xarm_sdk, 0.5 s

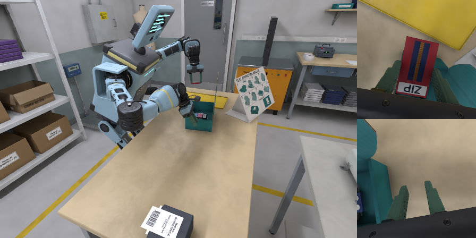R 498 -224 114, 47 1 -88, 1 -100 -1, 30. L 445 169 211, 12 -3 -99, 99 4 11, 55. Base. Camera 609 -1078 650, -20 84 -51, 97 22 -2
right.set_servo_cartesian([497.9, -223.9, 113.9, -179.2, -27.8, 0.0])
right.set_gripper_position(235)
left.set_servo_cartesian([445.0, 169.3, 210.8, 173.4, 2.1, 92.1])
left.set_gripper_position(424)
base.move(0.0, 0.0, 0.0)

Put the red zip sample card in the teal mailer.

right.set_servo_cartesian([498.1, -224.1, 113.6, -179.2, -27.8, 0.0])
left.set_servo_cartesian([464.8, 83.3, 169.2, 172.7, -7.8, 45.5])
left.set_gripper_position(354)
base.move(0.1, 0.0, 0.0)
